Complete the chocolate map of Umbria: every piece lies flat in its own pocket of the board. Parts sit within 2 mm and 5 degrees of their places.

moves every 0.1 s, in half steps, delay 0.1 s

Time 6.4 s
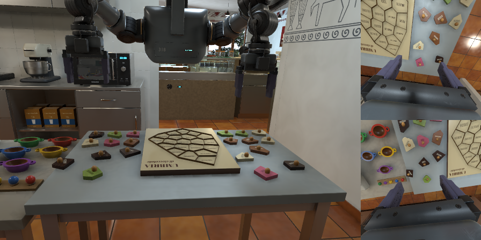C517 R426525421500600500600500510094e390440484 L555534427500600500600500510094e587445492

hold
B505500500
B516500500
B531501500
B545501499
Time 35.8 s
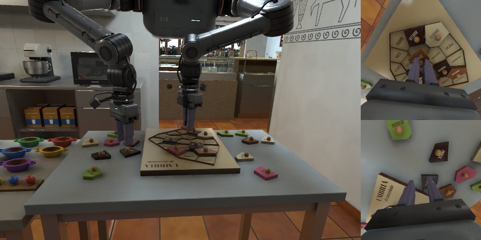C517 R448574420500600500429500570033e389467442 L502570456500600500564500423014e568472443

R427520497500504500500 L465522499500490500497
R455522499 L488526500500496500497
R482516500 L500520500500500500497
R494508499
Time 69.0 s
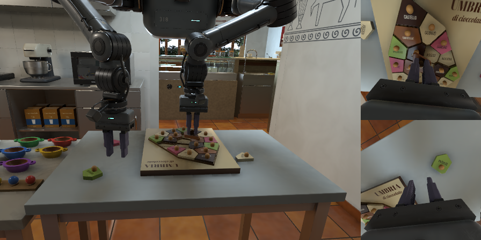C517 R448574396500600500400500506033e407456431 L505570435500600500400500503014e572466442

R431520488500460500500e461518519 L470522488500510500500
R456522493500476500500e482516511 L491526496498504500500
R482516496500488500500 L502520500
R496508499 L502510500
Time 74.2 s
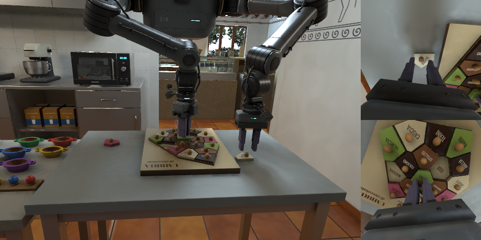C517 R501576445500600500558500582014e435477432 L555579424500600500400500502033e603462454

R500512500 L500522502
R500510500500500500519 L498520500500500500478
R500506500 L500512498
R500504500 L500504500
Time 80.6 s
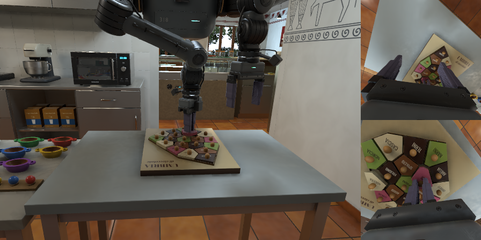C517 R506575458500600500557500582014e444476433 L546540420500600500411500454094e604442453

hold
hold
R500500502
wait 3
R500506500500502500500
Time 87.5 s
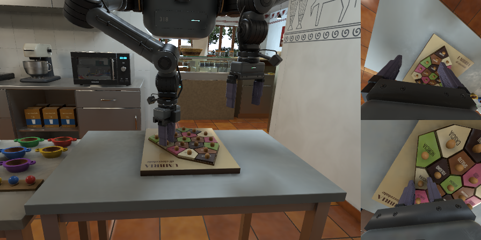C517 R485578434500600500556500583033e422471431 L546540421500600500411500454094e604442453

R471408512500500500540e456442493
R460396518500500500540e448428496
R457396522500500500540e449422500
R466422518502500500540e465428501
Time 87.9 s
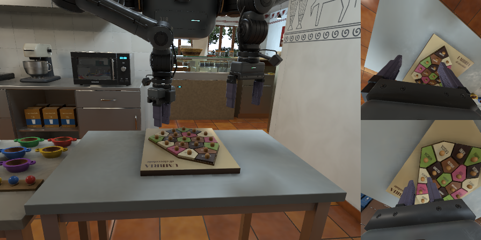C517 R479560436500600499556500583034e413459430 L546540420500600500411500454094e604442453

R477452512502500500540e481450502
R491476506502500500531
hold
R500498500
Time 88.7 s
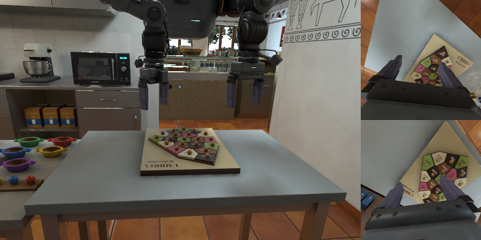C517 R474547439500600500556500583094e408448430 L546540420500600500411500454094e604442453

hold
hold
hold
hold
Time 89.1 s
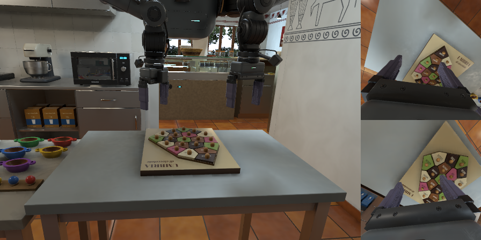C517 R474547439500600500556500583094e408448430 L546540421500600500411500454094e604442453

done
